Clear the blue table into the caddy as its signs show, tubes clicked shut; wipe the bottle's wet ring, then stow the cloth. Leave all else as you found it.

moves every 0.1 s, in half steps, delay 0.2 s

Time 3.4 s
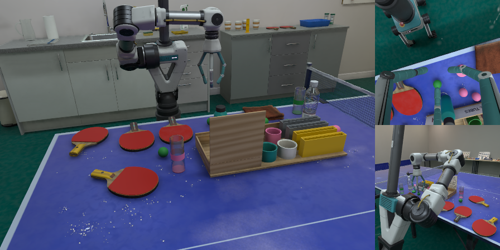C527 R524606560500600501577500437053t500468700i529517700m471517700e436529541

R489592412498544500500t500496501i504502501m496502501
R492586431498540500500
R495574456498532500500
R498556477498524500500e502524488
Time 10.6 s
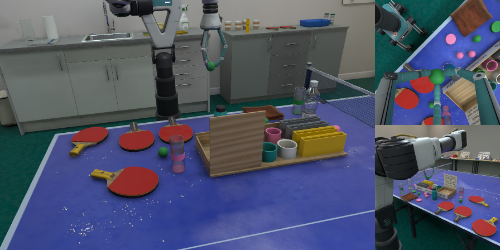C527 R522574539500600500547499412031t500477698i518510698m481510698e433500548

B510509507
B518518514
R510502500502500502500 B525527520
B532534525
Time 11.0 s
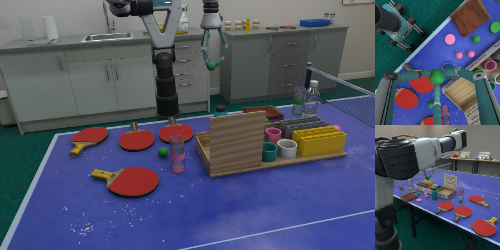C527 R525574538501600499548499412031t500477698i518510698m481510698e440500545

B538540529
R507498504 B542544532
B545547535
B547548537
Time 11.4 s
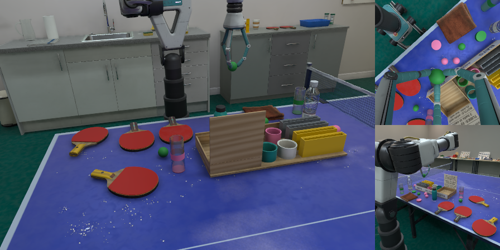C527 R553574533500600500555500416031t500477698i518510698m481510698e471500533

B548549538
B546548537
B544546535
B540542532
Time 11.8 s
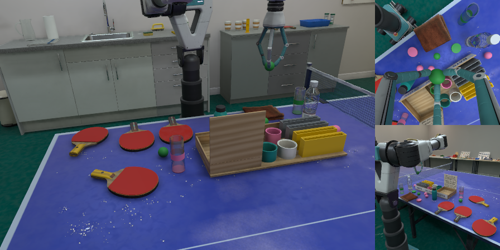C527 R591574530500600500564500423031t500477698i518510698m481510698e508500521

B536537528
B530530523
B523523518
B515515512
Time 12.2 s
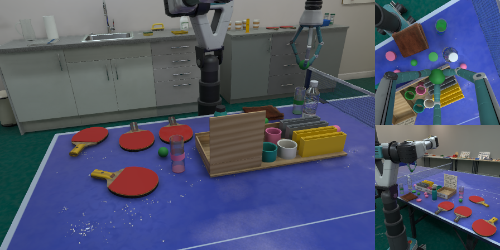C527 R620574530499600500570500428031t500477698i518510698m481510698e532500515

B507507505
hold
hold
hold
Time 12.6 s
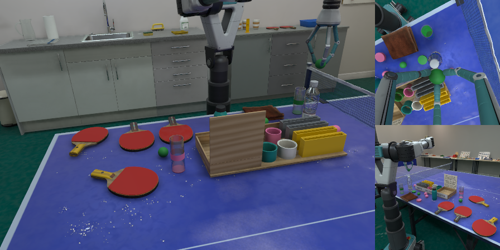C527 R634574531499600500572501431031t500477698i518510698m481510698e546500512

hold
hold
hold
hold
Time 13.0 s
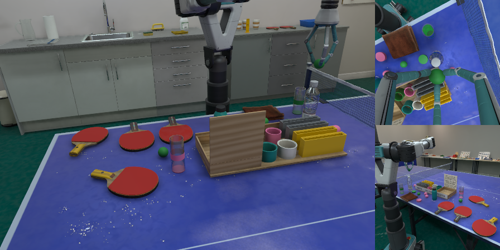C527 R632574531500600500572500431031t500477698i518510698m481510698e545500512

hold
hold
hold
R500506516
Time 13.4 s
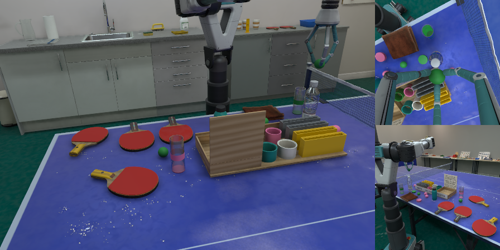C527 R633574531500600500572500431031t500477698i518510698m481510698e546500512

R499516530
R498532552
R495544569
R494558588
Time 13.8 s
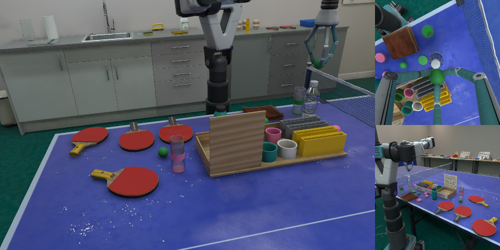C527 R633575533500600500572500431031t500477698i518510698m481510698e546501512

R496568601
R493576609
R494578607
R492576595
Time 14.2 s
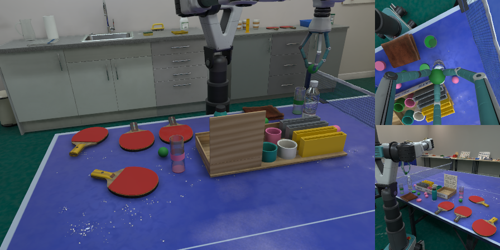C527 R632586547500600500572500431031t500477698i518510698m481510698e551506514

R495572578
R495560553
R497548530
R499528513
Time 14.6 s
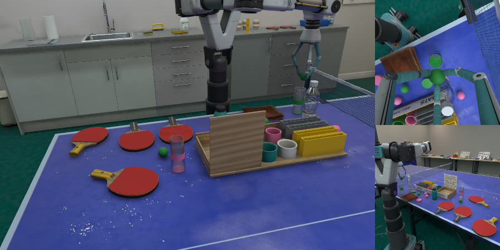C527 R631598562500600500572500431031t500477698i518510698m481510698e556512517

hold
hold
hold
hold
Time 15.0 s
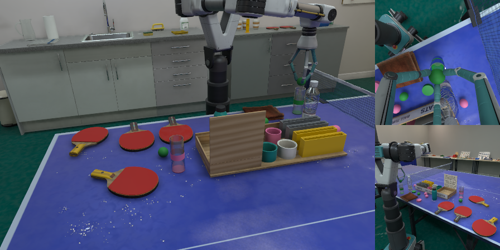C527 R630603564500600500572500431031t500477698i518510698m481510698e557514518

R501512503
R502526504
R504536505
R502536504t500505499i492496497m508496497
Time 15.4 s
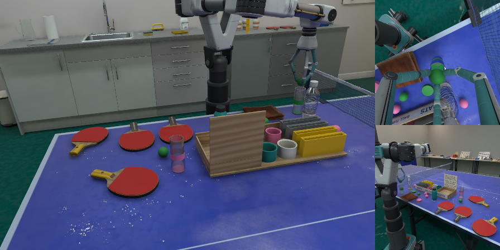C527 R631604564500600500572500431031t500477698i518510698m481510698e557515518

R502526504t500502499i497499499m503499499
R501514503t500499500i501500500m499500500
Ri501501500m499501500
Rt500498500i501501500m499501500
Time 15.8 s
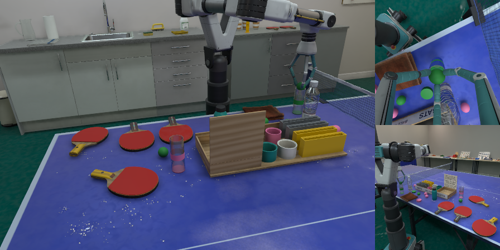C527 R631610564500600500572500431032t500477698i519510698m480511698e558518519

R501500503t500498500i502501500m498501500
Rt500497500i503501500m497501500
Ri502501500m498501500
Ri503502500m498502500
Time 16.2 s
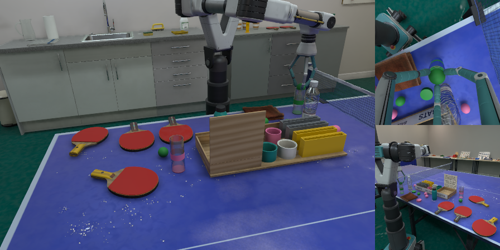C527 R631610564500600500572500431037t500474698i521511699m478512699e558518519

Rt500499501i503502501m498502501
Rt500498501i503502501
hold
Ri501501500
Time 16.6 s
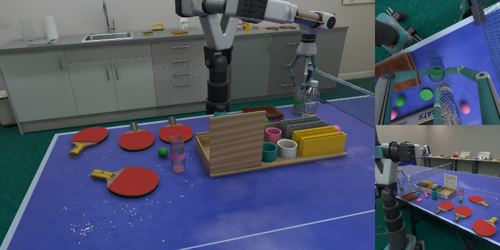C527 R631610564500600500572500431043t500472698i524513699m476514699e558518519

hold
hold
hold
hold
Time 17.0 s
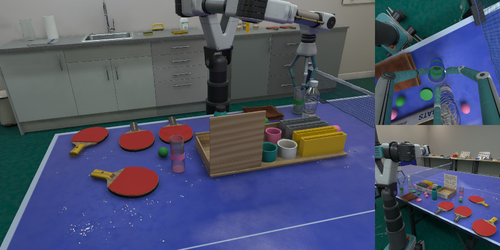C527 R631610564500600500572500431046t500471699i526514699m475514700e558518519

R507490499500504500500
R516480495500508500500
R537472484500514500500
R558472471500516500500
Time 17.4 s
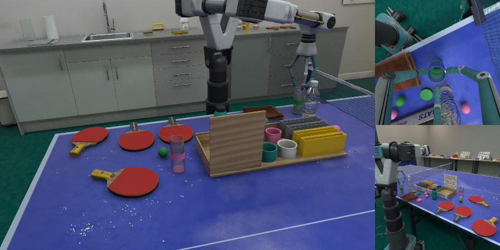C527 R631610564500600500572500431046t500471699i526515699m475514700e558518519

R579476450498520499500
R589486429498522499500
R582500409498524499500
R567514391500526500500
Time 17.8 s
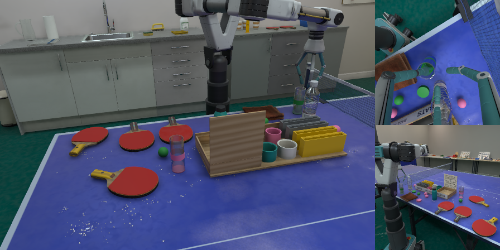C527 R639606560500600500566500425046t500471699i526515699m475514700e561517521

R545528381498526499500
R529538376498524499500
R514546374498524499500
R502552375499524497500
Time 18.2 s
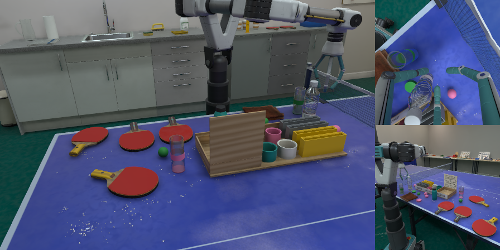C527 R652608540499600501553501415046t500471699i526515699m475514700e565521526

R492560380499524497500
R484564387498524499500
R480568406498522499500
R481566425498520499500
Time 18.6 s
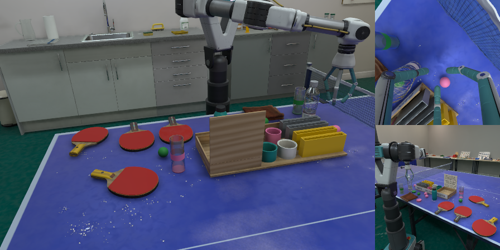C527 R652618520500600501541501409046t500471699i526515699m475514700e565528526

R487556454498516499500
R491544476498512499500
R497526494
R499514502497504501500
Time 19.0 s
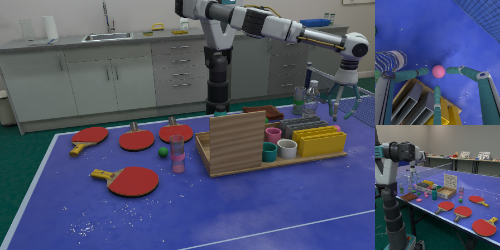C527 R649628507500600501531501405046t500471699i526515699m475514700e565534527

R501502503
hold
hold
hold
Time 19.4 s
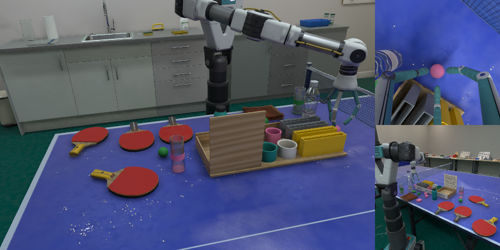C527 R649631507500600500528500404046t500471699i526515699m475514700e565535528

R500506504
R500516504
R500528504
R502532505
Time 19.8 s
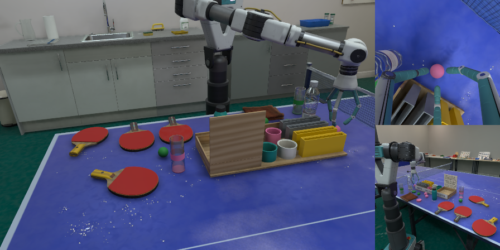C527 R649632507500600500528500404046t500471699i526515699m475514700e566536529

R502530505
R500524504t500502500i497499500m503499500
R498516503t500504500i496498500m505498500
R498510503t500504500i496498500
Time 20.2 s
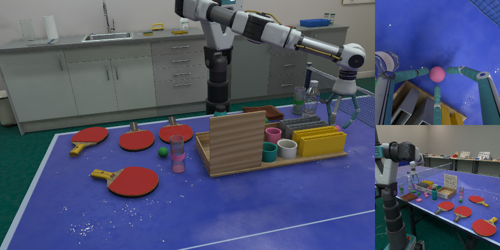C527 R650636507500600500528500404046t500471699i526515699m475514700e567539531

Rt500504500i496498500m504497500
Rt500504500i496498500m504497500
Rt500501500i498499500m502499500
Rt500504499i494496498m507496498
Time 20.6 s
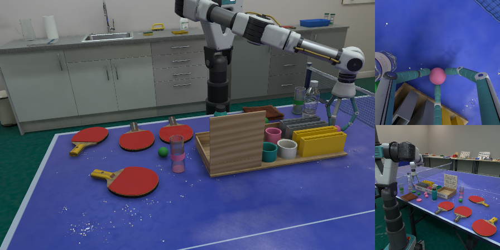C527 R649639507500600500528500404038t500475699i522513699m479513700e567540532

Rt500508497i488493496m512493496
Rt500511497i486492495m514492495
hold
hold
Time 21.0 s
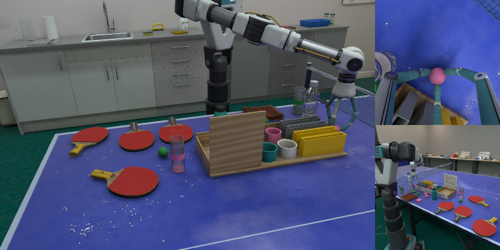C527 R649639507500600500528500404034t500476699i520512699m480511699e567540532

R499484502
R498466503i489493497
R493442501501502498500
R484424496501506498500
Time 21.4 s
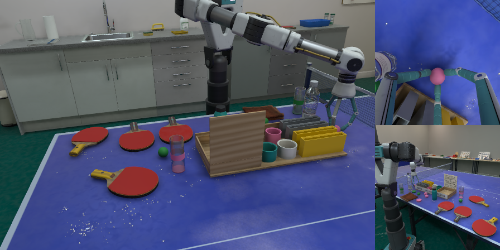C527 R649639507500600500528500404031t500478699i519511698m482511699e567540532

R463406484500508500500
R441398474500510500500
R416402466500510500500
R397414458502512501500
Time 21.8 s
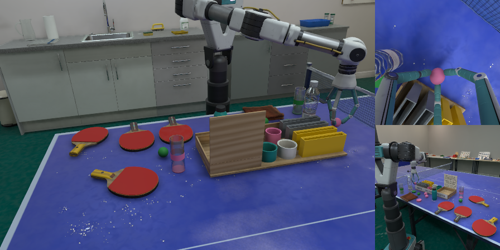C527 R646626505500600500525500403031t500478699i519511699m482511699e559530521

R383434454502512501500e387448427
R375450452502512501500
R370464454502510501500
R365472453502510501500
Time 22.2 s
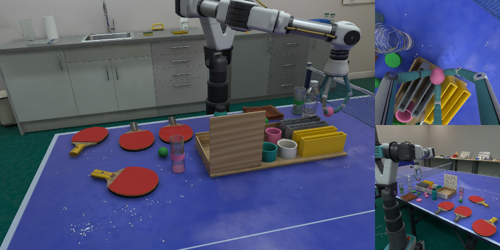C527 R632613499501600500520499402030t500478699i519511699m482511699e545523510

R365478453501510503500
R364482455501510503500
R364484455499510502500
R363486457500510500500
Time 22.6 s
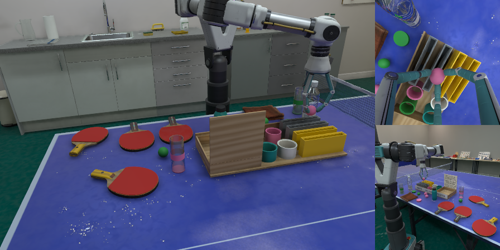C527 R608608490501600500513500401030t500478699i519511699m482511699e518517500

R363488457502510501500
R363488457502510501500m510492497
R363488457501512503500
R364488460499512502500e380488512
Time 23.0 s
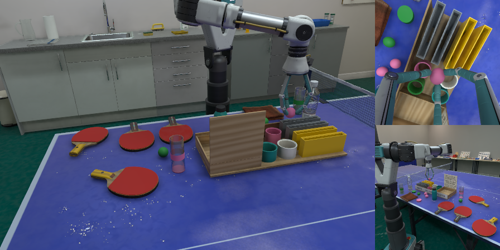C527 R585606482501600500508500400030t500478699i519511699m482511699e496515498

R364488460499512502500
R363490461500510500500
R363490461502510501500
R361490460502510501500
